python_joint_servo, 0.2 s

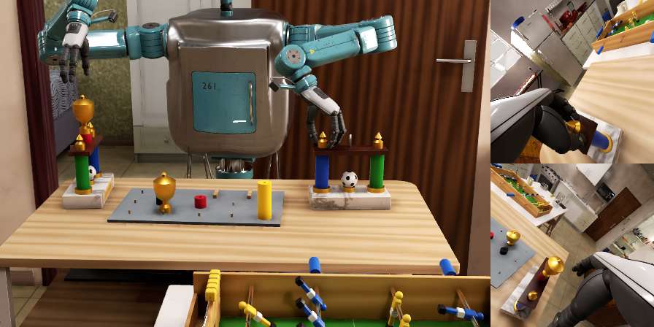R joints 85 70 -42 122 76 -97 44, 462 -329 317, 0 0 -100, 100 0 0, 96, tips 15 -12 123, 21 106 124, 4 106 125. L joints 115 51 -111 110 68 -102 129, 502 336 168, 0 0 -100, -31 -95 0, 25, tips 15 -26 124, 23 -67 126, 7 -67 125. Torso joints 268. Base. Camera 2275 473 617, -94 -18 -27, -19 98 -1
right.servo_j([1.489, 1.217, -0.731, 2.127, 1.329, -1.701, 0.771])
right.gripper.move(0.096)
right.move_thumb(0.015, -0.012, 0.123)
right.move_index(0.021, 0.106, 0.124)
right.move_middle(0.004, 0.106, 0.125)
left.servo_j([2.004, 0.886, -1.929, 1.928, 1.188, -1.788, 2.253])
left.gripper.move(0.025)
left.move_thumb(0.015, -0.026, 0.124)
left.move_index(0.023, -0.067, 0.126)
left.move_middle(0.007, -0.067, 0.125)
torso.move(0.268)
base.move(0.000, 0.000, 0.000)

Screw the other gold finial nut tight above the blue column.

right.servo_j([1.486, 1.219, -0.731, 2.130, 1.330, -1.697, 0.772])
left.servo_j([2.050, 0.708, -2.044, 1.661, 1.503, -1.879, 2.656])
left.gripper.move(0.024)
left.move_thumb(0.015, -0.027, 0.124)
left.move_middle(0.006, -0.066, 0.125)
torso.move(0.269)
